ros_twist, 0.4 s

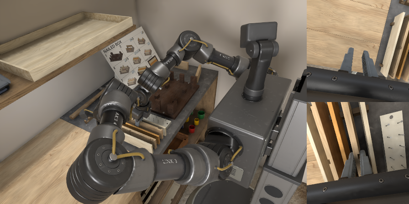R 497 136 862, 26 2 -96, 9 -100 0, 11. L 437 377 982, 34 3 -94, 8 -100 0, 21. Base. Camera -72 669 1589, 51 -59 -62, -80 -60 -9

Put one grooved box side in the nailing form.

right_twist: {linear: {x: -0.011, y: -0.059, z: 0.141}, angular: {x: -0.03, y: -0.03, z: -0.19}}
right_gripper: {position: 0.000}
left_twist: {linear: {x: 0.000, y: 0.000, z: 0.000}, angular: {x: 0.00, y: 0.00, z: 0.00}}
left_gripper: {position: 0.021}
cmd_vel: {linear: {x: 0.000, y: 0.000}, angular: {z: 0.000}}
